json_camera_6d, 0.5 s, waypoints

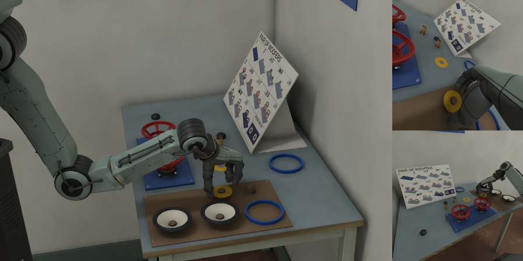R 73 159 1727, 6 87 48, 68 -39 62, 74, tips 19 9 149, 31 102 150, 8 103 150, -13 49 79. Base. Camera 999, -5 -88 -48
{"arm": {"position": [0.073, 0.159, 1.727], "rotation": [-0.733, -0.294, 0.614, 0.678, -0.389, 0.623], "gripper": 0.074, "thumb": [0.019, 0.009, 0.149], "index": [0.031, 0.102, 0.150], "middle": [0.008, 0.103, 0.150], "ring": [-0.013, 0.049, 0.079]}, "base": [0.000, 0.000, 0.000]}

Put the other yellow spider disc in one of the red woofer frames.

{"arm": {"position": [0.074, 0.170, 1.732], "rotation": [-0.742, -0.288, 0.605, 0.668, -0.393, 0.632], "gripper": 0.072, "thumb": [0.019, 0.011, 0.149], "index": [0.031, 0.101, 0.150], "middle": [0.008, 0.101, 0.150], "ring": [-0.013, 0.049, 0.078]}, "base": [0.000, 0.000, 0.000]}
